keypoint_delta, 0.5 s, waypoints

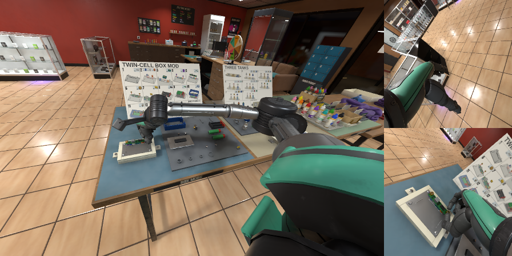R -156 363 395, -2 100 5, -63 -5 78, 4, tips 18 34 105, 19 61 108, 7 44 73, -10 41 64, -22 40 58. L -543 101 -4, 0 100 0, 95 0 -31, 96, tips 15 12 123, 21 -106 124, 4 -106 125, -13 -107 122, -28 -104 102. Base. Head -40 30. Camera 398, 5 59 81, 100 -9 0

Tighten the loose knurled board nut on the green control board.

R500500500498500504504500497t493506500i506492499m500500499r500500500l500500499 L501500500 B500500500
